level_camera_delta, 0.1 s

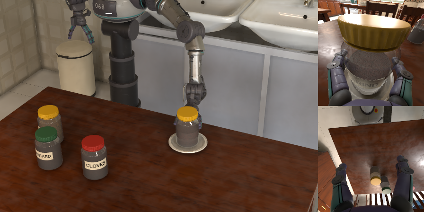R -309 789 1850, 0 100 0, 90 0 -44, 83, tips 0 -50 96, 8 49 97, -8 49 97. L 83 1011 1590, -21 26 -94, -98 0 22, 77, tips 0 43 97, 8 -45 97, -8 -45 97. Camera 1088, -1 51 86, 100 2 0

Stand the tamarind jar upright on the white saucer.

R500500500 L500504500500500500485t500461496i500531501m500533500
